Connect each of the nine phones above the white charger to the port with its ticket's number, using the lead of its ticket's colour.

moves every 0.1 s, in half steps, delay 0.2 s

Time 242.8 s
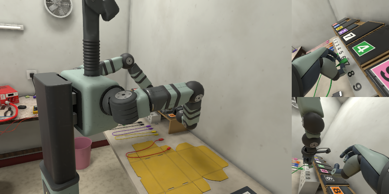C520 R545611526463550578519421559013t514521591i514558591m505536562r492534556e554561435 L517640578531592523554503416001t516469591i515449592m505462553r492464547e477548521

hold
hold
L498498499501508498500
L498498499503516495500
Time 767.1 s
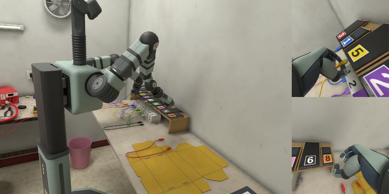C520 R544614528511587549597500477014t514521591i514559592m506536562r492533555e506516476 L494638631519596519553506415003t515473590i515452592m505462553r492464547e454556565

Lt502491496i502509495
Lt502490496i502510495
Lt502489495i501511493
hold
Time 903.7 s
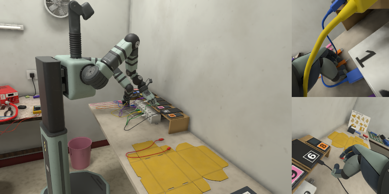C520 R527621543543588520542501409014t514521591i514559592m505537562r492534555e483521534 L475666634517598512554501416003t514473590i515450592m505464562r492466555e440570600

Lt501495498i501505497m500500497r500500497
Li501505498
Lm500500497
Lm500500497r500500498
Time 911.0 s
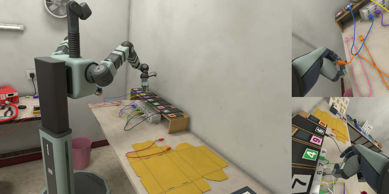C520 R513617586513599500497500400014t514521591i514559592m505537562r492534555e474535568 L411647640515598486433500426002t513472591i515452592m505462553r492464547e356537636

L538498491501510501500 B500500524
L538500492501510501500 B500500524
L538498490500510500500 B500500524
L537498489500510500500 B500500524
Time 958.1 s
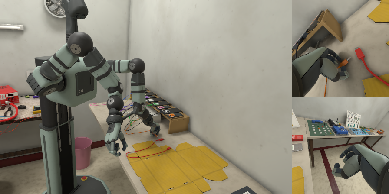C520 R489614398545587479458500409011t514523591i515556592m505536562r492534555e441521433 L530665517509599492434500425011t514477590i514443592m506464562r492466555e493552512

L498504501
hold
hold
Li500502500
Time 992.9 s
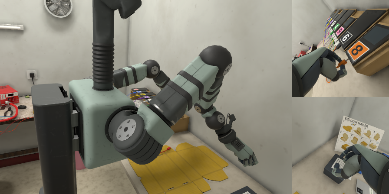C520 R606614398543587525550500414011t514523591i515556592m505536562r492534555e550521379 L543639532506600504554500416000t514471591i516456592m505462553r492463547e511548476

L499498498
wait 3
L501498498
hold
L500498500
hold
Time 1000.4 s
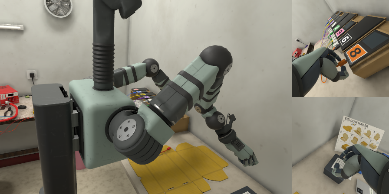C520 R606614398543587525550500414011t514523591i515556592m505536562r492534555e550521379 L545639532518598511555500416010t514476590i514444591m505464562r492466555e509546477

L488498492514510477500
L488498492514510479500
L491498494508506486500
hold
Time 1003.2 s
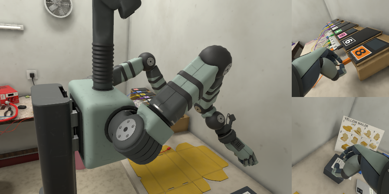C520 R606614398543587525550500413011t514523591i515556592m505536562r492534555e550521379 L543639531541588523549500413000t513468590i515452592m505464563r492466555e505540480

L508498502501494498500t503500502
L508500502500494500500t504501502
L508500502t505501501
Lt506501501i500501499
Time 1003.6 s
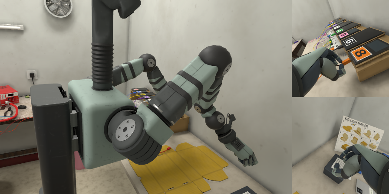C520 R605614398543587525550500414011t514523591i515556592m505536562r492534555e550521379 L543639531539588525554500416000t512468590i515452592m505464563r492466555e506542479

hold
L507498504502500499500t507501501
Li500501500
Lt505499500i500502499
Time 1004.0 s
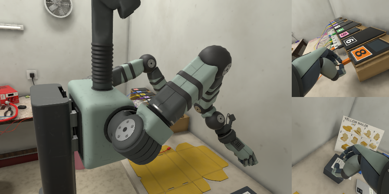C520 R605614398543587525550500414011t514523591i515556592m505536562r492534555e550521379 L543639531539589525555500417000t512468590i515452591m505464563r492466555e506542479

L507496504t504492496i502508496m500500498r500500498
L507494504t505487492i503512492m500500497
Lt505485491i503514491r500500497
L507494504m500500497
Lt505486492m500500497r500500498
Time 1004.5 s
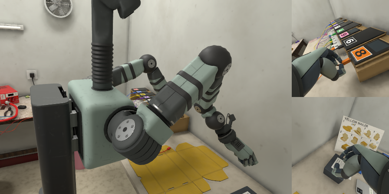C520 R606614398543587525550500414011t514523591i515556592m505536562r492534555e550521379 L543639531539589526555500417000t512467589i516453591m505464561r492466554e507542479

Lr500500498
Lt505486492m500500497r500500498
hold
Lm500500497r500500498
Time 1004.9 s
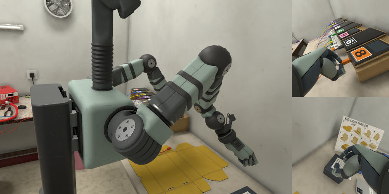C520 R605614398543587525550500414011t514523591i515556592m505536562r492534555e550521379 L543639531539589526555500417000t512467589i515452592m505464557r492466551e506542479

hold
Lt506483489i504517488r500499498
L508496502501498498500t507478484i506522482m500499499
L510496503501496498500t507477483i506523481m500499499
L511496505501494498500t508477482i506523480m500499499r500499499
L513496506501494498500t508477482
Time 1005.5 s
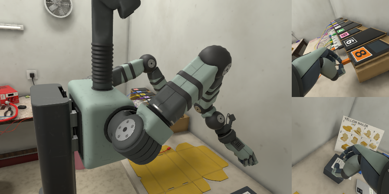C520 R605614398543587525550500414011t514523591i515556592m505536562r492534555e550521379 L543639531538588526557500418000t511466589i515452592m505463554r492465548e506542479

L515496504501494498500
L517496505501496498500
hold
hold
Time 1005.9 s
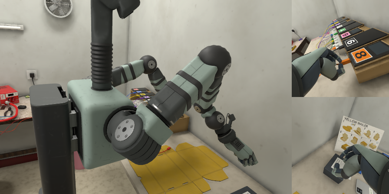C520 R605614398543587525550500414011t514523591i515556592m505536562r492534555e550521379 L544638531537588528561500420000t511464589i516453591m505462553r492465547e507544478

L510494503502500499500
hold
hold
Rt500498500i500502500 L506500502500508500500
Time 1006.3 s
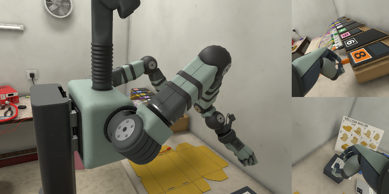C520 R605614398543587525550499414011t514523591i515556592m505536562r492534555e550521379 L544638531537588529561500421000t511464588i516453591m505462553r492465547e508544478

L504500501500514500500
L500500500501514498500
L497500497501514498500t508479484i506523482r499499500
L497498497t506485490i504517488m500500502r500500501
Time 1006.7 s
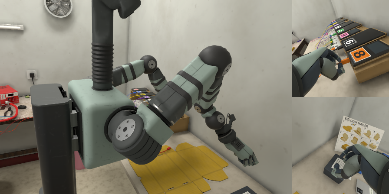C520 R606614398543587525550499413013t514521591i515558592m505536562r492534555e550521379 L544639531538589527557500418000t511464588i516453591m505462553r492465547e507543479

Lt503499498i501504496m500501506r500501504
Lt502510502i499494500m500500506r500502508
Lt502511502i499492500m500500504
Lt502511502i499492501m500500502
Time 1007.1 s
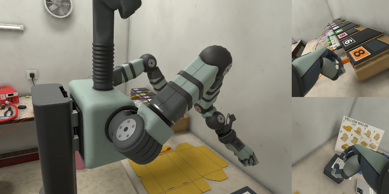C520 R606614398543587525550500413014t514521591i515558592m505536562r492534555e550521379 L544639531540588525553500415000t513466589i516453591m505463557r492465550e506542479

Lt502509502i499496501m500500502
Lt501502500i500499500
R496498499500502500500 L494498498t500499500m500500503
R491498502497514505500 L487486494i500501500m500500502
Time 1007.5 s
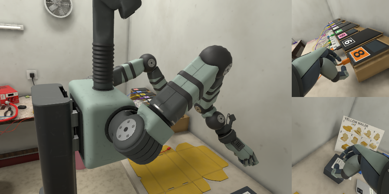C520 R606614398543587525550500413014t514521591i515558592m505536562r492534555e550521379 L544639531540588525553500415011t515478591i514445592m505463560r491466555e506542479

R486500505495526509500 L480472490
R483502508495532511500 L471456486t500499500
R483500508495532511500 L466440479500502500500
R484500506496532514500 L473430462501502498500
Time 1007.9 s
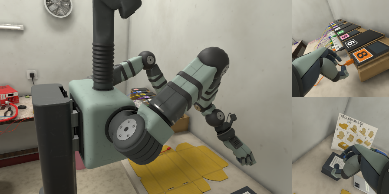C520 R604615399542589517538500408014t514521591i515558592m505536562r492534555e549522382 L541635530540588525553500415009t515476590i515446592m505463562r491466555e504538479

R484500504498532514500e494524536 L486430444503502497500
R484502504499534512500e489524541 L501442436
R486502505499532512500e494528538 L512456439502502499500t500502500i500498500
R488502505499532512500e500532531 L514470450501502498500
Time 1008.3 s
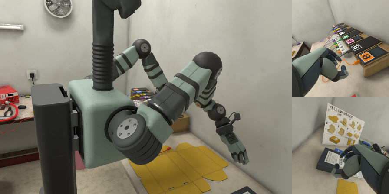C520 R600615400535593505514500401014t514521591i515558592m505536562r492534555e548526389 L537620521542587525551500414008t515475590i515446592m505463562r491466555e498525475

R486502507501532513500e496530530 L510478461
R484502506501532513500e494530531 L506486479
R484500504503532513500e496532530
R484500504503532513500e497532526
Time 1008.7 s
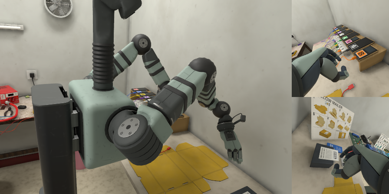C520 R597616402526596497489500401014t514521591i515558592m505536562r492534555e547532396 L540614511543587525550500414011t515477590i515444592m505463562r491466555e497520467

R484502504503532511500e497532526
R484502504505534512500e499532520
R485502502505530512500
R490500499504518507500
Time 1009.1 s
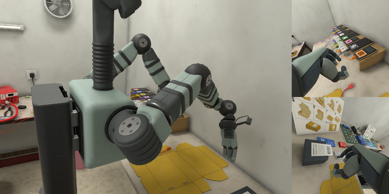C520 R594617403517598494468500405014t514521591i515558592m505536562r492534555e546537401 L540614510543587525550500414011t515477590i515444592m505463562r491466555e497519467

hold
hold
hold
hold
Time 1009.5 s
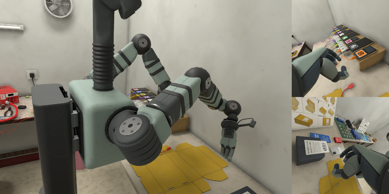C520 R592617404510599495455500411014t514521591i515558592m505536562r492534555e546540402 L540614510543587525550500414011t515477590i515444592m505463562r491466555e497519467

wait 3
B501503502
B503509508
R496500499 B506519517
B509530526
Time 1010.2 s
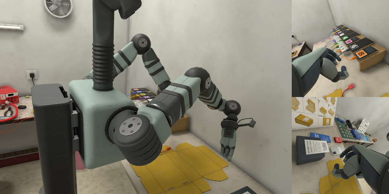C520 R592617405510599495455500410014t514521591i515558592m505536562r492534555e546540403 L540614511543587525551500414011t515477590i515444592m505463562r491466555e496519467

B511539534
B513547541
B515553546
B516558550
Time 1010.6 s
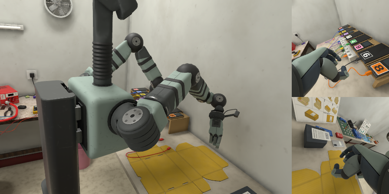C520 R588617425511599496462500408014t514521591i515558592m505536562r492534555e542541421 L528614528541587528557500418011t515477590i515444592m505463562r491466555e487519482

B517560553
B517562554
B516561554
B516559552
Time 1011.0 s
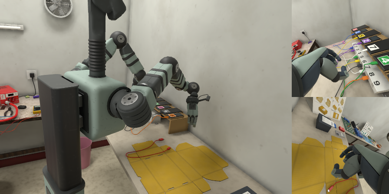C520 R571617476511599498478500402014t514521591i515558592m505536562r492534555e529540458 L494614567535587535570500429011t515477590i515444592m505463562r491466555e466519510

B515555549
B514550543
B512543537
B510534530
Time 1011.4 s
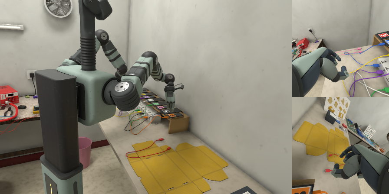C520 R551617514512599499492500400014t514521591i515558592m505536562r492534555e509540494 L462614593531587539579499439011t515477590i515444592m505463562r491466555e438519536

B508525523
B505515514
B502506506
B505505505
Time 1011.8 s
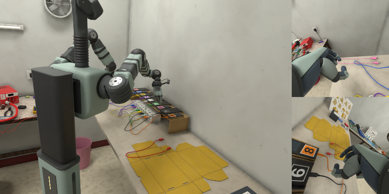C520 R534617538512599500502500400014t514521591i515558592m505536562r492534555e495540514 L438614608527587542585499447011t515477590i515444592m505463562r491466555e420519549

B512510512
B520518522
B527526531
B534533538
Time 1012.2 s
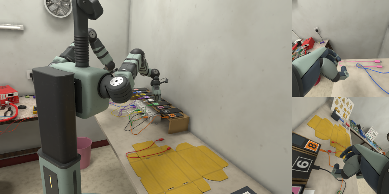C520 R531617545511599502505501400014t514521591i515558592m505536562r492534555e492540521 L432613612525587544587501450011t515477590i515444592m505463562r491466555e416519553

R493498504499500499500 B539539543
B542542548
B544545551
B545546553
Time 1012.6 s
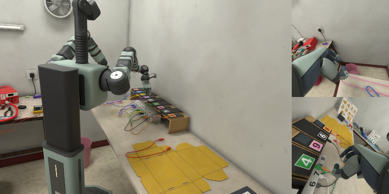C520 R516617576512599502516500401014t514521591i515558592m505536562r492534555e479541548 L411614632520587545591500459011t515477590i515444592m505463562r491466555e401520571

B546546553
B545545552
B542543549
B538539544
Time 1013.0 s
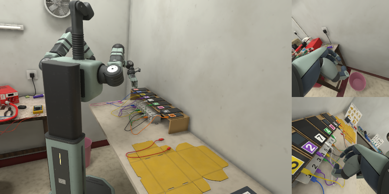C520 R490617616511599504531500405014t514521591i515558592m505536562r492534555e458541583 L377614655513587548597500474011t515477590i515444592m505463562r491466555e377519594

B534534539
B528527532
B521520524
B514513516
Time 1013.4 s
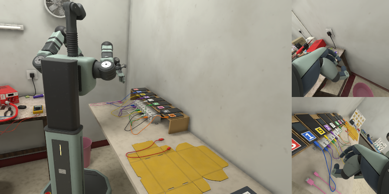C520 R458617651511599505545500411014t514521591i515558592m505536562r492534555e434540610 L340614672506587549599499489011t515477590i515444592m505463562r491466555e353519609

B507506508
hold
hold
hold
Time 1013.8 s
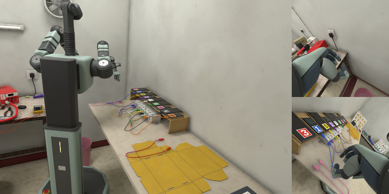C520 R449617659511599506549500413014t514521591i515558592m505536562r492534555e425540620 L331614676504587549600500493011t515477590i515444592m505463562r491466555e343519615

hold
hold
R497516497
R497532491
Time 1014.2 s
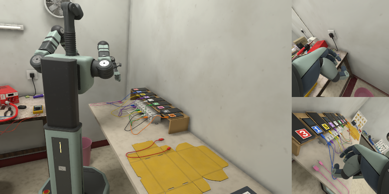C520 R450617659510599506549500413014t514521591i515558592m505536562r492534555e425541620 L332614675503587550600500493011t515477590i515444592m505463562r491466555e343519615

R498552488
R496570489
R494586489
R494594489
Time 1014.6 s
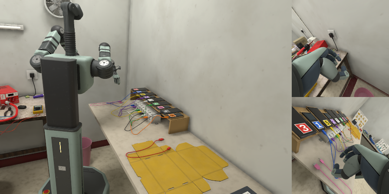C520 R449626658510599506549500413014t514521591i515558592m505536562r492534555e427543621 L331614675504587550600500493011t515477590i515444592m505463562r491466555e343519615

R497594491
R497588492502502499500
R501574496
R501560496
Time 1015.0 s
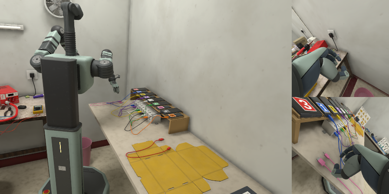C520 R448647656511599505548500412014t514521591i515558592m505536562r492534555e431556625 L331614675504587549600500493011t515477590i515444592m505463562r491466555e343519615

R499546496
R499532496
R501516497
hold
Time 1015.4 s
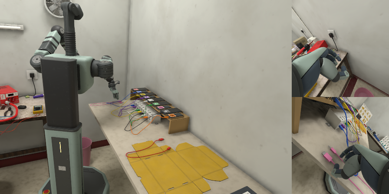C520 R447659656511599506548500412014t514521591i515558592m505536562r492534555e430568627 L331614675504587550600500493011t515477590i515444592m505463562r491466555e343519615

L501498497
hold
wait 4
R502498495
hold
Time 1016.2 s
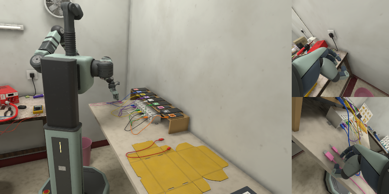C520 R447661656511599506548500412014t514521591i515558592m505536562r492534555e430570627 L332614675504587550600500493011t515477590i515444592m505463562r491466555e343519615

hold
hold
R506500500500504500500
R512504504500506500500
R516512505500508500500
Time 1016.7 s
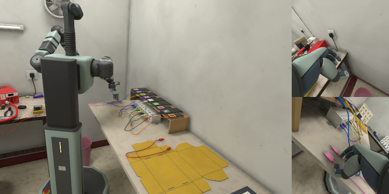C520 R448661656511599506548500412014t514521591i515558592m505536562r492534555e430570627 L332614675503587550600500493011t515477590i515444592m505463562r491466555e343519615

R518516504500510500500
R511514502
R504512499500502500500
R499508498
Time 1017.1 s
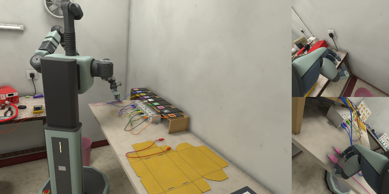C520 R450663657511599505543500410014t514521591i515558592m505536562r492534555e430575626 L331614675504587550600500493011t515477590i515444592m505463562r491466555e343519615

R498502501
R496502501
R498504501i499500500
R501504502
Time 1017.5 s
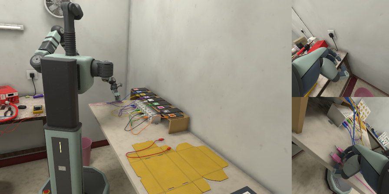C520 R451665659511599505541500409014t514521591i515558592m505536562r492534555e429578626 L331614675504587550600500493011t515477590i515444592m505463562r491466555e343519615

R501504502
R499502498
hold
hold
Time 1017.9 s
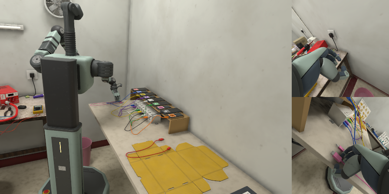C520 R451666660511599505541500409013t514521590i514558592m505536562r492534555e428581625 L332614675504587550600500493011t515477590i515444592m505463562r491466555e343519615

Rt499501500i500498500
Rt500504500i501495500
R501502496
Rt500504500i500495500
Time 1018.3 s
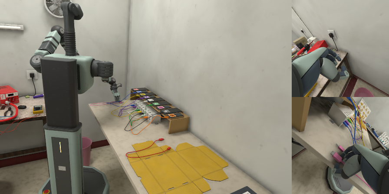C520 R451666660511599505541500409013t515521590i514558592m505536562r492534555e428581625 L332614675504587550600500493011t515477590i515444592m505463562r491466555e343519615

Ri500495500
Ri500495500
Rt500498500i500499500
Rt500500499i500499499m500500499r500500499
